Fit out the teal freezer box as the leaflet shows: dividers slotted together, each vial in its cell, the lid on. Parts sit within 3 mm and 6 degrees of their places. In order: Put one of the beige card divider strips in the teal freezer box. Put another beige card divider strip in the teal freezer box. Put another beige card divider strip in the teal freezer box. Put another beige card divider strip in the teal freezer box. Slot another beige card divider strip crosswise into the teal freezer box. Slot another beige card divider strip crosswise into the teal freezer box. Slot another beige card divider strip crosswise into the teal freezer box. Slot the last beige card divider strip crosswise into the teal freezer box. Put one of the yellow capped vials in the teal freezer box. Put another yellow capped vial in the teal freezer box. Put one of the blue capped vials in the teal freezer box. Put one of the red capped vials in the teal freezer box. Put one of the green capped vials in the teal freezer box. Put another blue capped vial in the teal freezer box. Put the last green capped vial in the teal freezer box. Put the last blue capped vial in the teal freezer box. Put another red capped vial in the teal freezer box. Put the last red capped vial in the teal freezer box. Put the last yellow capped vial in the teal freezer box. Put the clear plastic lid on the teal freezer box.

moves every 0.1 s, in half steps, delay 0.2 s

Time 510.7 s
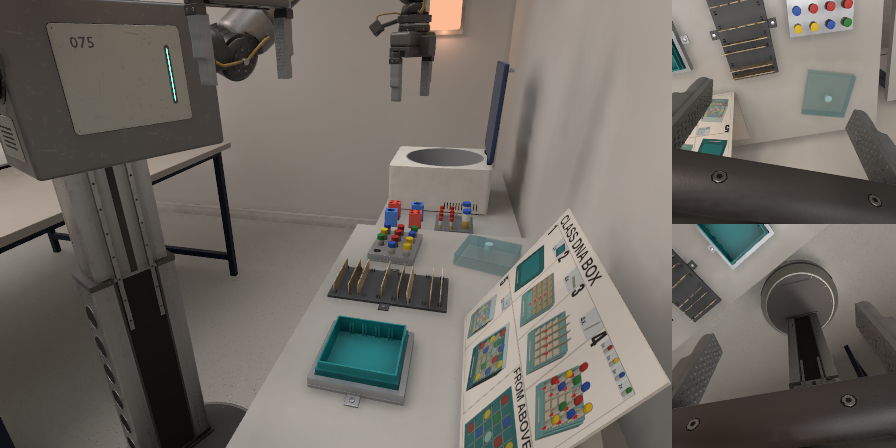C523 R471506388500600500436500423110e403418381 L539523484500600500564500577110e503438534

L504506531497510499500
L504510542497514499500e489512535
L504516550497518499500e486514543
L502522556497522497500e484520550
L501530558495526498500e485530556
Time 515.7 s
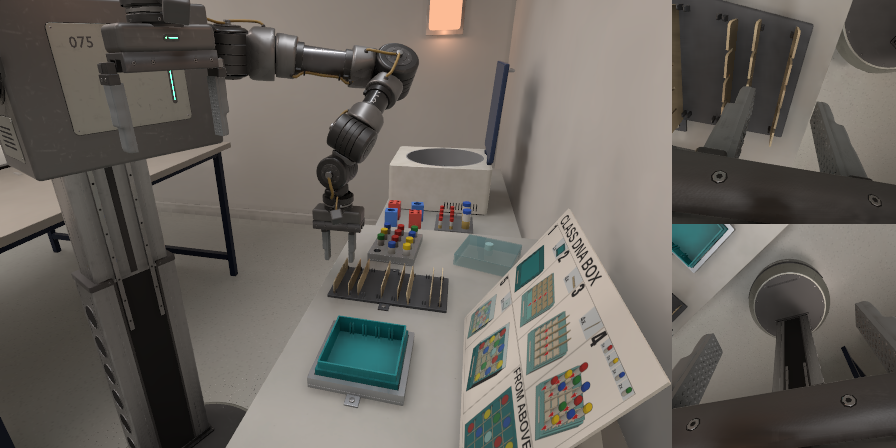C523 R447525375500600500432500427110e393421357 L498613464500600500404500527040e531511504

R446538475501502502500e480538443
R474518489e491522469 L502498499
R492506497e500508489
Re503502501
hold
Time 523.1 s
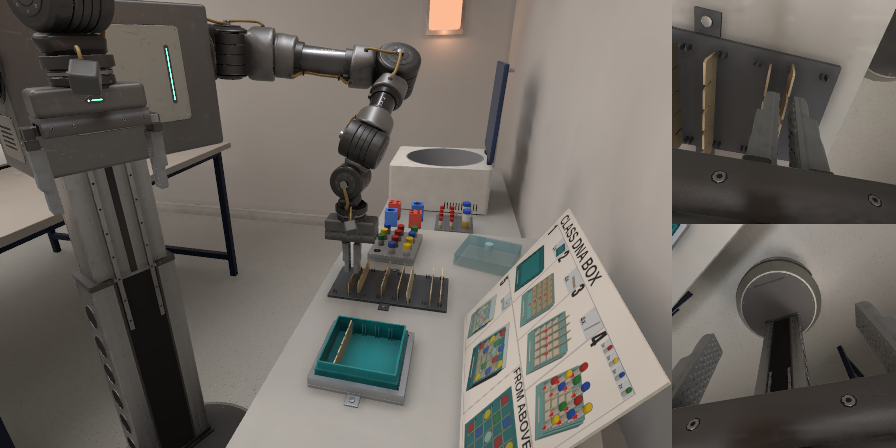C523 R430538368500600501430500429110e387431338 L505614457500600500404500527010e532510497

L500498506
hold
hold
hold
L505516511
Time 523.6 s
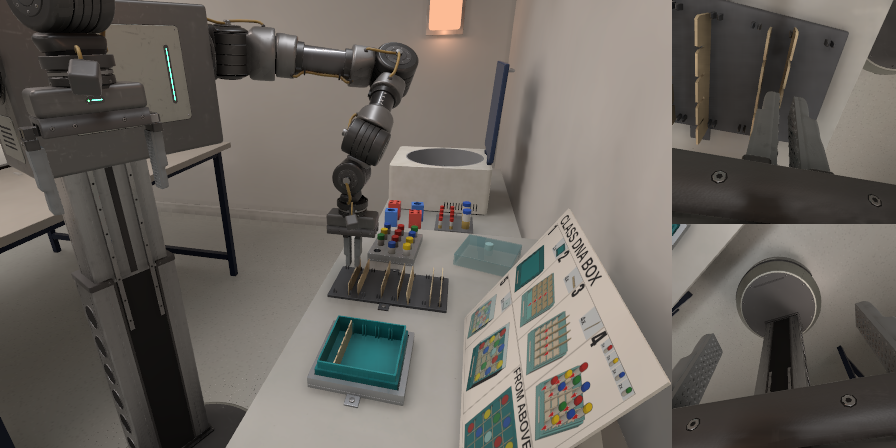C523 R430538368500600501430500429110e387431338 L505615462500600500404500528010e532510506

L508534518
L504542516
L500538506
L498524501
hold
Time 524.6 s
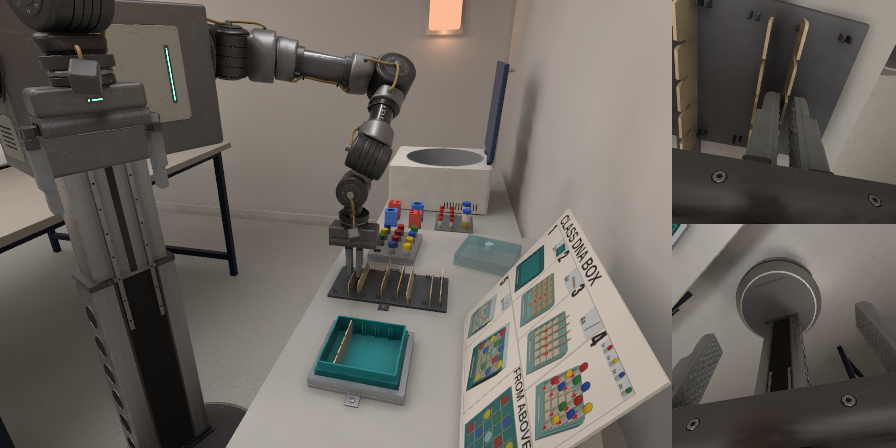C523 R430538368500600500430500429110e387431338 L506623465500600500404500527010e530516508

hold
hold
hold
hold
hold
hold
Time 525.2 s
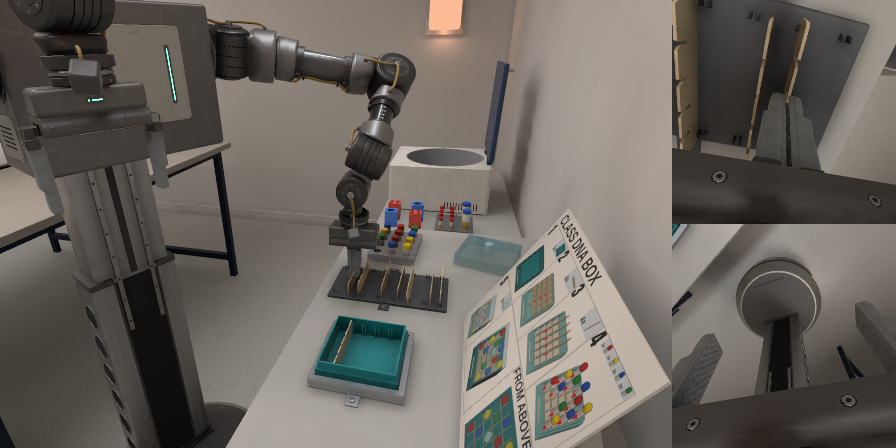C523 R430538368500600500430500429110e387431338 L506623465500600500404500527001e530516508

L500468500e505474502
L499438498e508454503
L499424487
L499436472
L498464429
L498492388
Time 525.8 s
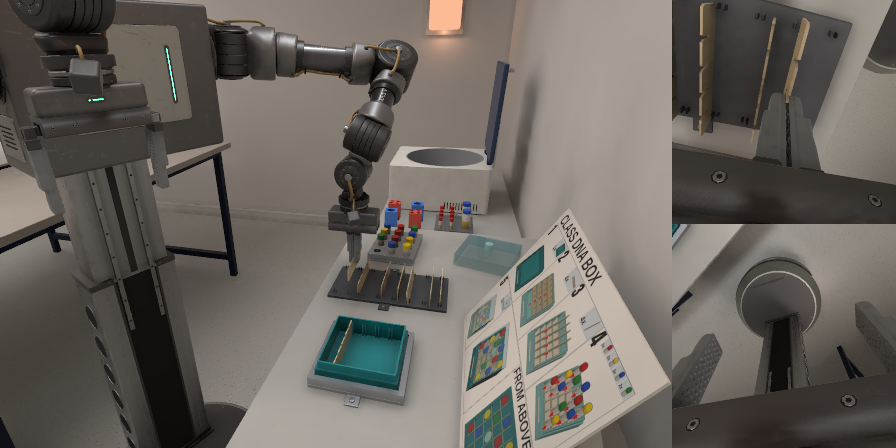C523 R430538368500600500430500429110e387431338 L506612463500600500404500527001e532509508

L498504362
L497506354e483504362
L495506354e474502366
L494506357
L495506359
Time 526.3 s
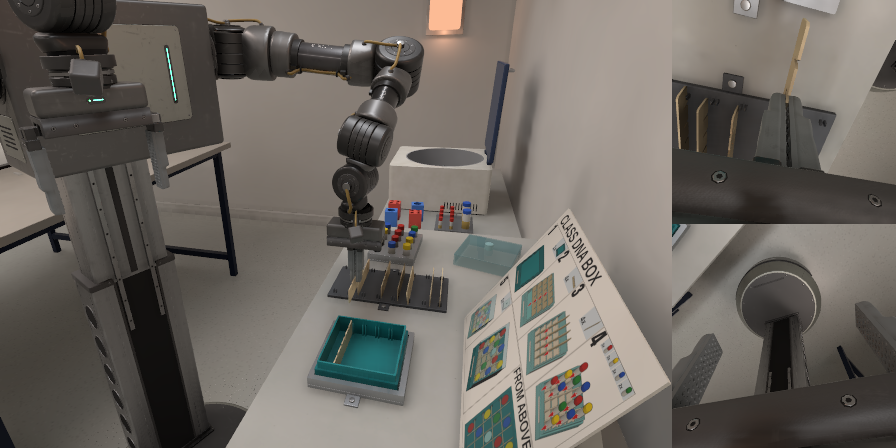C523 R430538367500600500430500429110e387431338 L506610433499600500404499527001e531507482

L495506365
L496504393
L497502425
L501500465
hold
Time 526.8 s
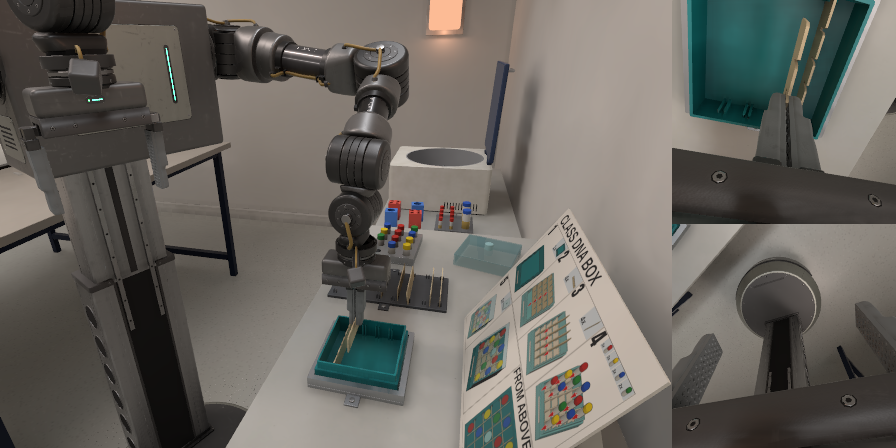C523 R430538368500600500430500429110e387431338 L505611401499600501404499527001e520509452

L501500502
hold
hold
L500512500
L500526500
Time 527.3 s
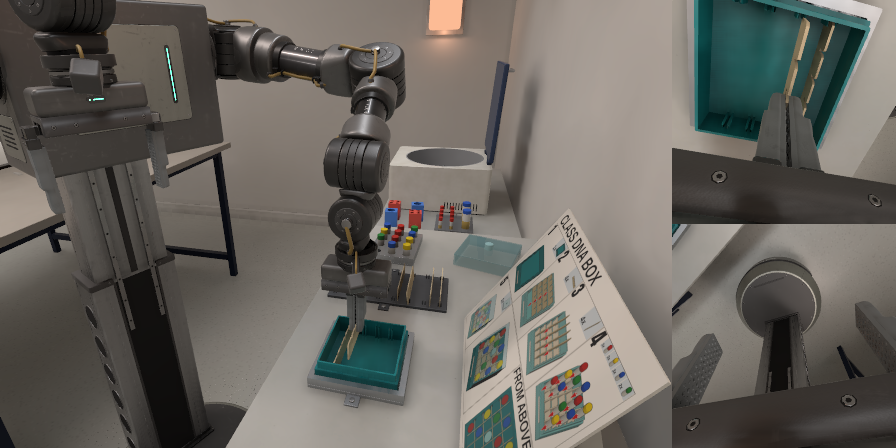C523 R430538368500600500430500429110e387431338 L505611398500600500404500527001e518510448

L500534500
L500536500
L500538500
L500538500
L500524500
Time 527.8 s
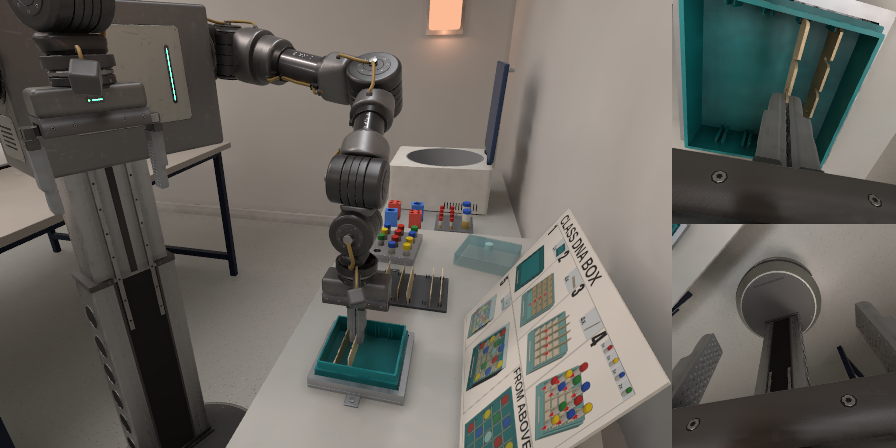C523 R430538368500600500430500429110e387431338 L505620398500600500404500527001e516516447

hold
hold
hold
L500502500498500501510
L500502500498500501509
hold
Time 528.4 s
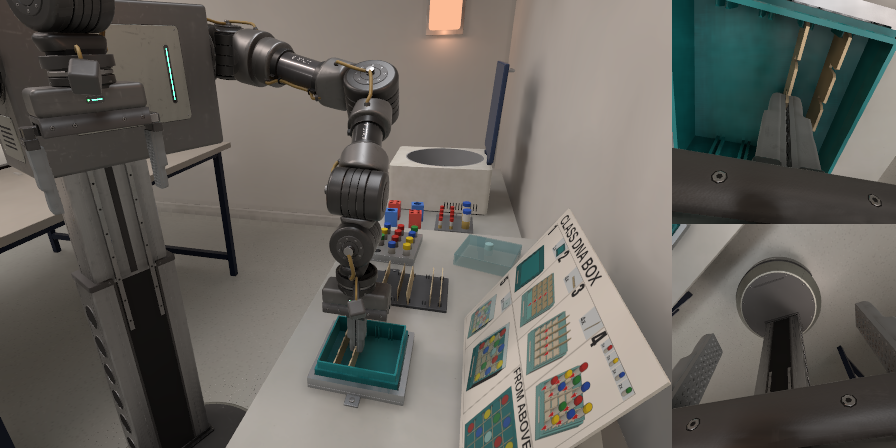C523 R430538368500600500430500429110e387431338 L505622398500600500404500527001e515518447

L499500503
hold
hold
hold
L500474500
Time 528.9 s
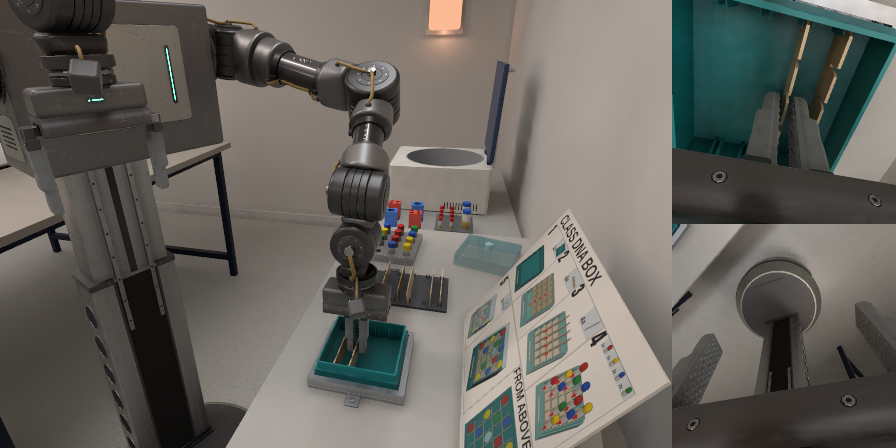C523 R430538368500600500430500429110e387431338 L505623398500600499404500527010e515518447

L501450502
L503448518
L504464546
L509482583
L513496614
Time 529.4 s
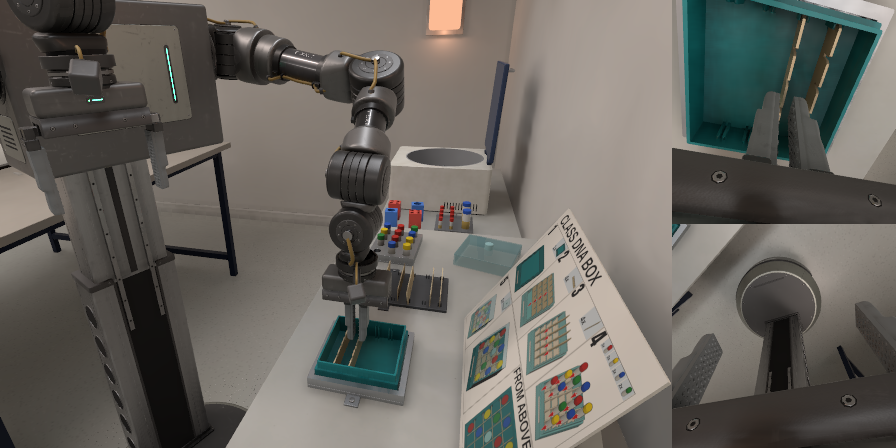C523 R430538368500600501430500429110e387431338 L505615399500600499404500527010e518513450

L514504631
L513506634e538492612
L512506632e530492613
L511504630e522492614
L511504630
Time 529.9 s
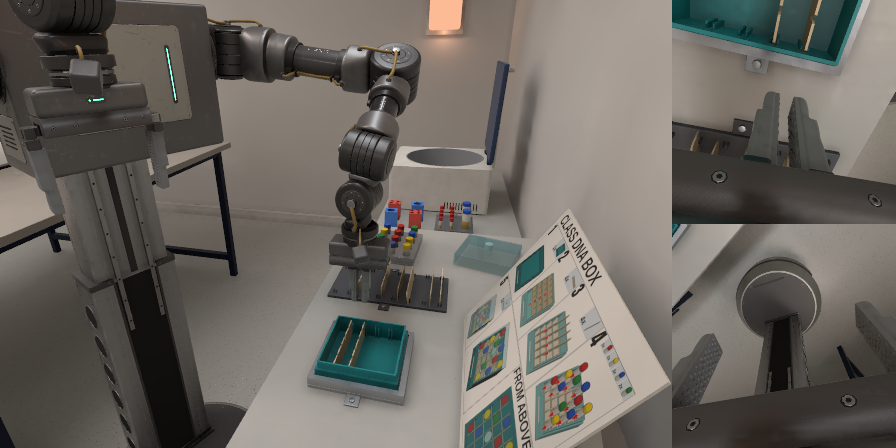C523 R430538368500600501430500429110e387431338 L508614427500600499404500527010e529510474

L513504623
L510504596
L506502565
L502500532
hold
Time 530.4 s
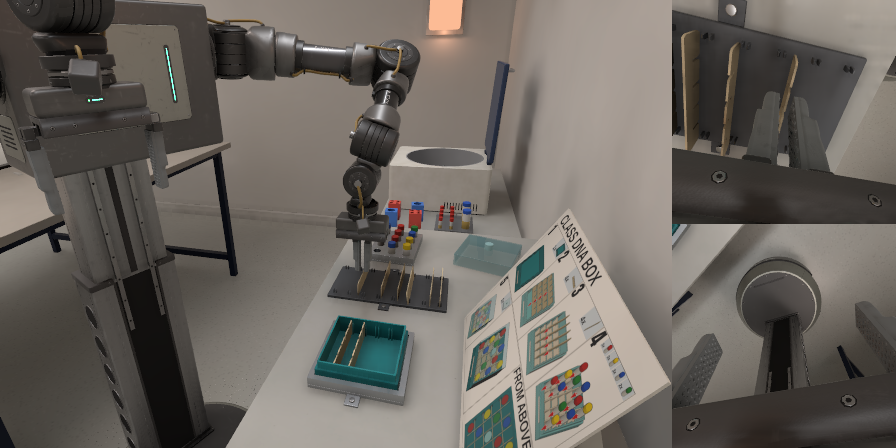C523 R430538368500600500430500429110e387431338 L511615458500600499404500527010e532509503

L499500498502500499500
hold
hold
L504516509
L505532517
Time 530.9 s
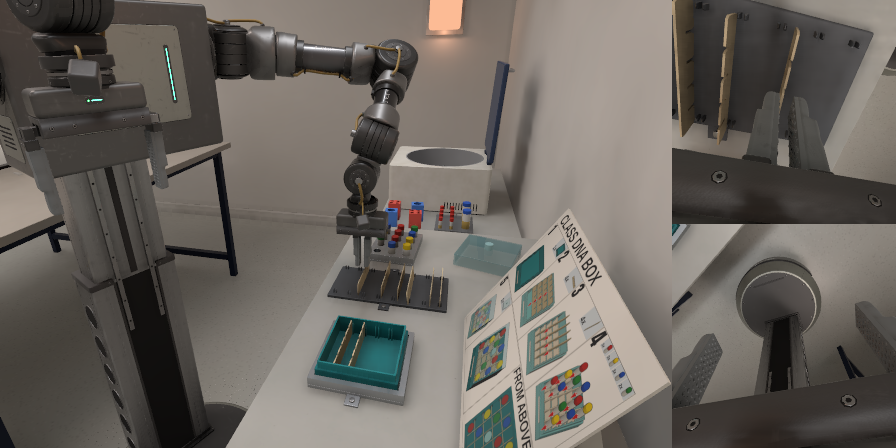C523 R430538368500600501430500429110e387431338 L511615462500600500404500527010e532508507

L504540516
L503538507
L500524500
hold
L499500498
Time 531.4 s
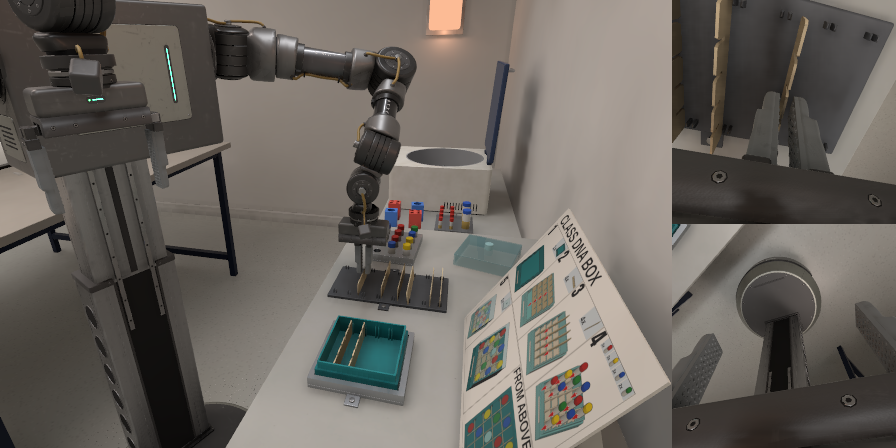C523 R430538368500600500430500429110e387431338 L512623465500600500404500527010e531514508

L500500500500500500490
hold
hold
hold
hold
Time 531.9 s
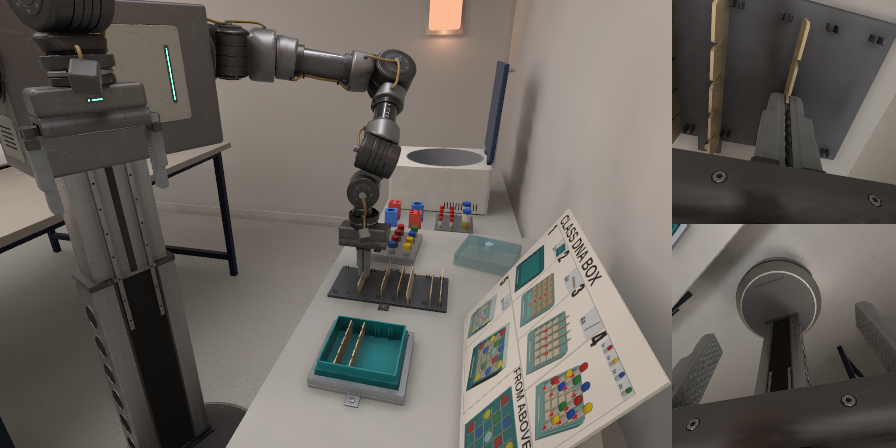C523 R430538368500600500430500429110e387431338 L512623464500600500404500527001e531514508

hold
L500474500
L500446500
L498428496
L498432486e507452495
L499456451
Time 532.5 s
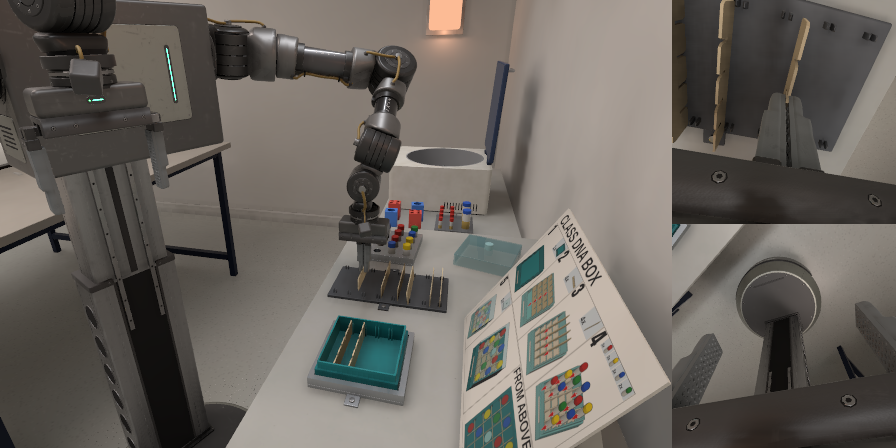C523 R430538368500600500430500429110e387431338 L512618464500600500404500527001e531511509

L499484414
L498502386
L497506375
L498506371
L497506375
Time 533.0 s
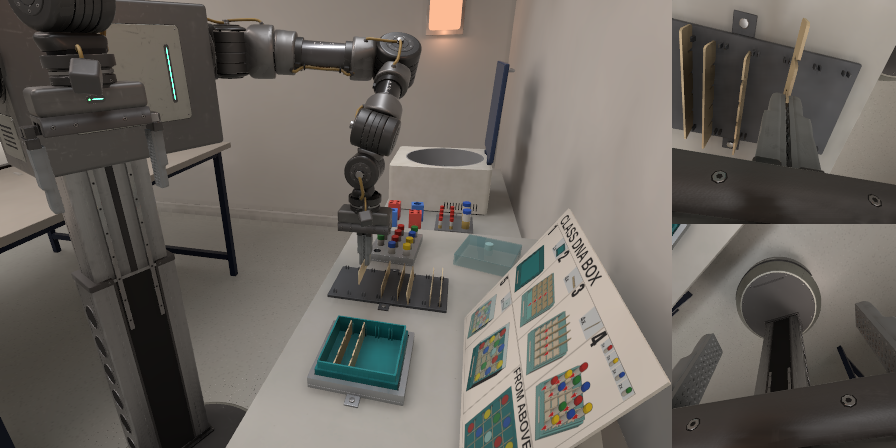C523 R430538368500600500430500429110e387431338 L512609449500600500404500527001e532505496

L497506375e471506384
L497504373
L498504377
L499506383
L499504409
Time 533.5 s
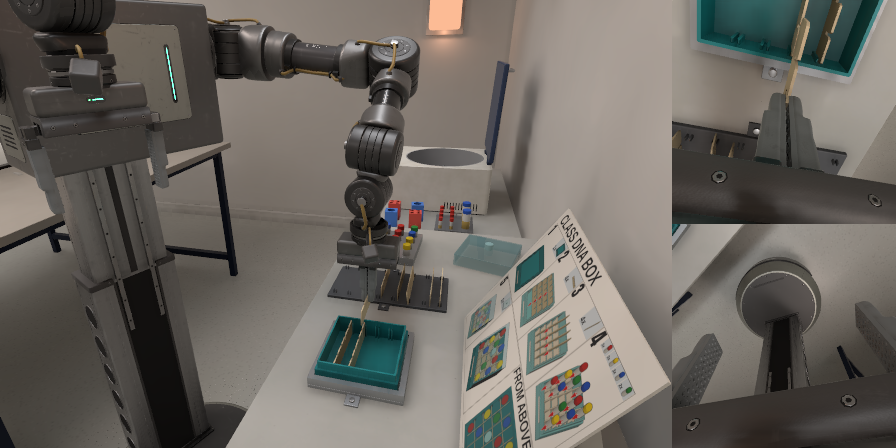C523 R430538368500600500430500429110e387431338 L511611413500600500404500527001e524508459

L499502442
L500500474
hold
hold
hold
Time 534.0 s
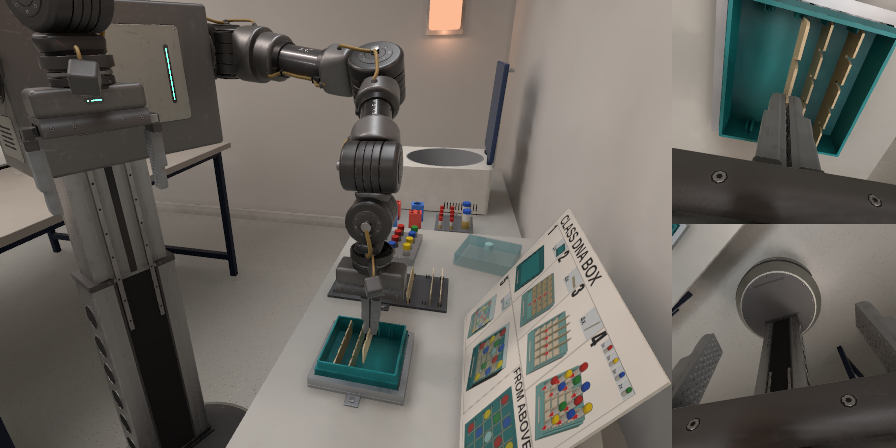C523 R430538368500600501430500429110e387431338 L511612396500600500404500527001e517510448

hold
L501512497
L501524497
L500534500
L500536500
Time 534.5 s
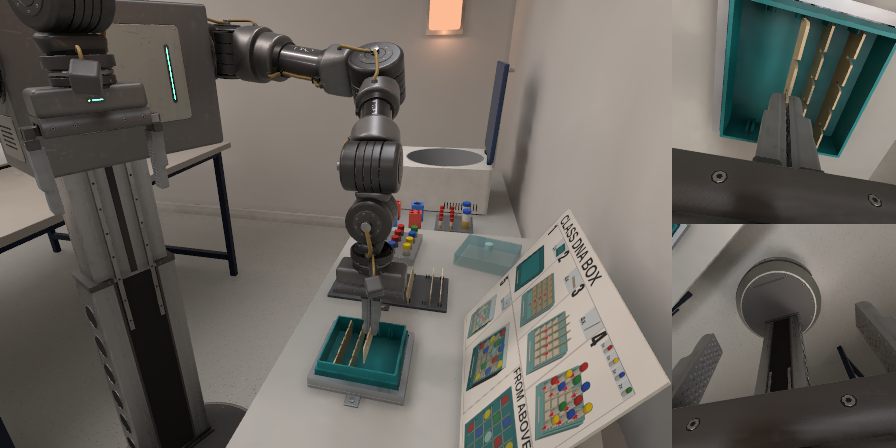C523 R430538368500600500430500429110e387431338 L511613396500600500404500527001e517511447

L500538500
L500536500
L498524501
hold
hold
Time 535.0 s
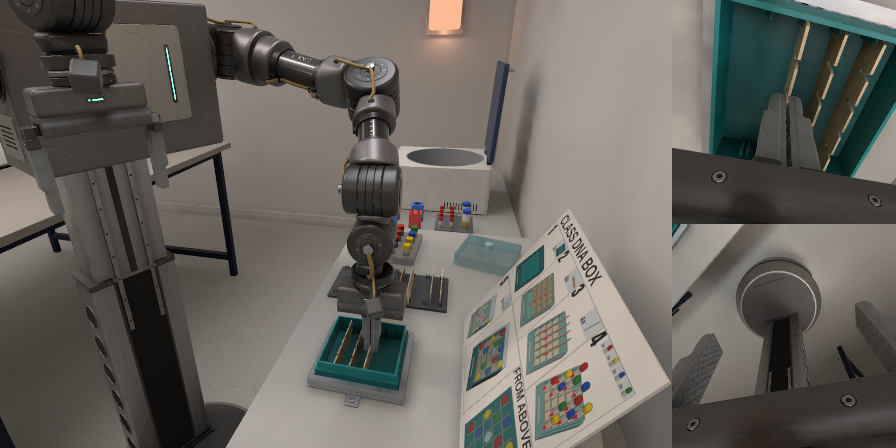C523 R430538368500600500430500429110e387431338 L511622396500600500404500527001e515517446

hold
L500502500500500500510
L500502500500500500509
hold
hold
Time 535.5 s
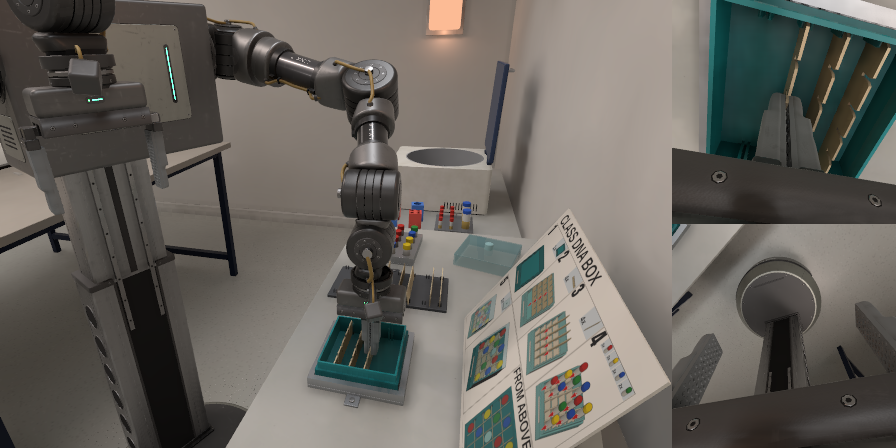C523 R430538368500600500430500429110e387431338 L511623396500600500404500527008e514517446

hold
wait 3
L501476502
L502452504
L504448520
L507462543
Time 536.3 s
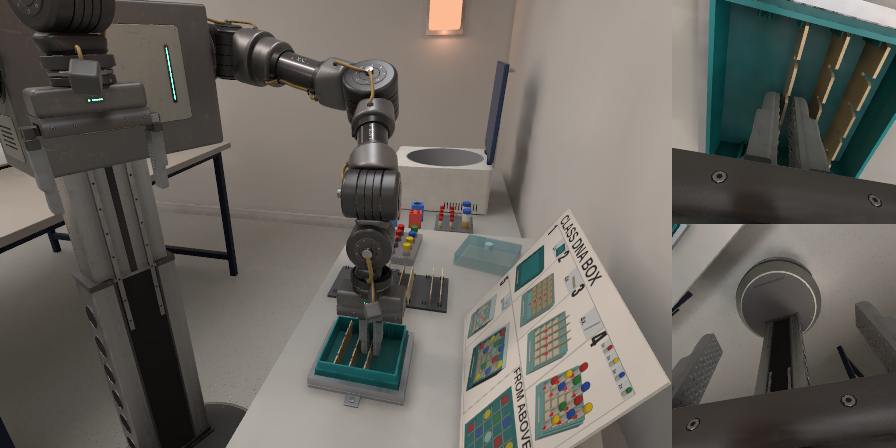C523 R430538368500600500430500429110e387431338 L511621396500600500404500527010e515517446

L516480580
L524496609
L527504627
L529504631e541486613
L526504628
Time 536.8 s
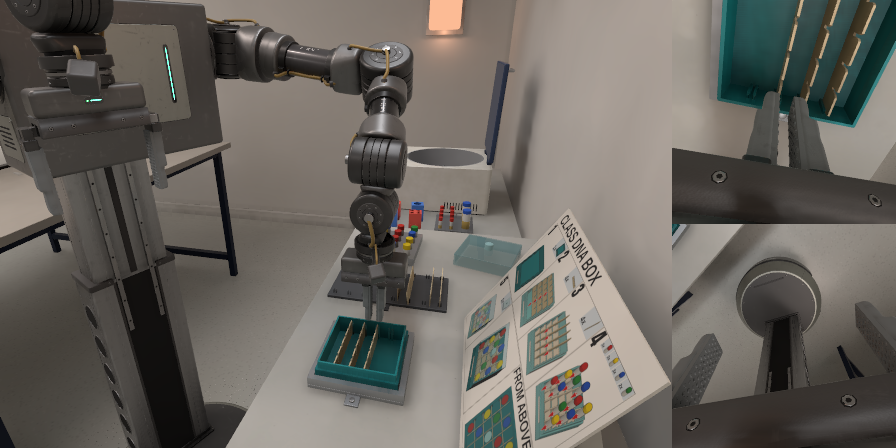C523 R430538368500600501430500429110e387431338 L514613411501600500404501527010e524510461

L525504626
L525504626
L525504617
L519502592
L514502564
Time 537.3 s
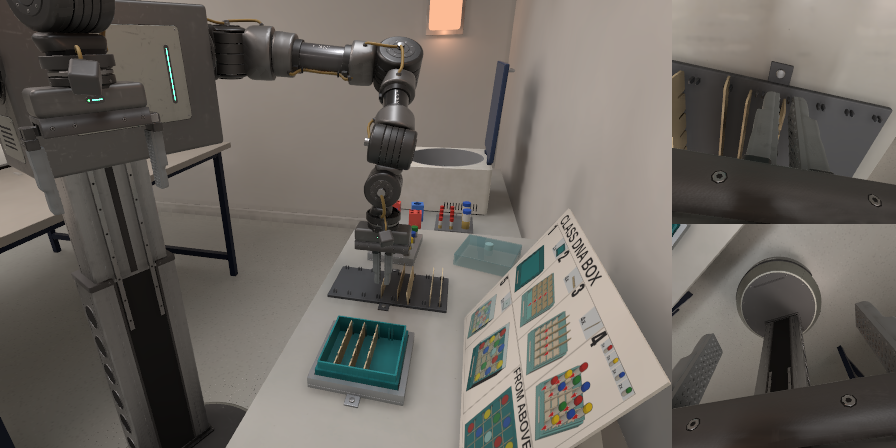C523 R430538368500600501430500429110e387431338 L521614444500600500404500527010e532507492

L505500528
L501500508
hold
hold
hold
